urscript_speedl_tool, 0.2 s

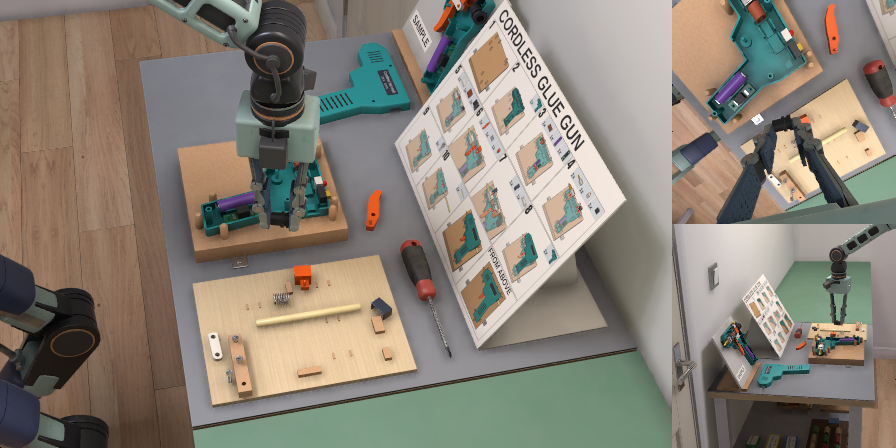R -49 949 894, 0 100 0, 99 0 -10, 26. Base. Camera 1880, 2 73 68, 100 -3 0

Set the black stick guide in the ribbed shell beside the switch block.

speedl(in_tool([0.109, 0.032, 0.005, 0.01, -0.01, 1.82]), a=5)
rq_move(218)
set_base([0.000, 0.000, 0.00])
